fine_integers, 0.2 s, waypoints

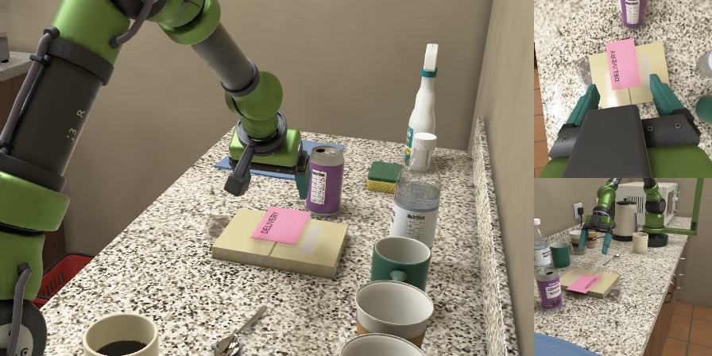R 549 -101 131, 59 0 -81, 0 -100 0, 84. Camera -321 -316 521, 89 23 -39, 27 -96 3
54896,-10061,13129,29859,62,9681,8400

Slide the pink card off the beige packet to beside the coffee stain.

55137,-9995,12730,29881,8,9743,8400
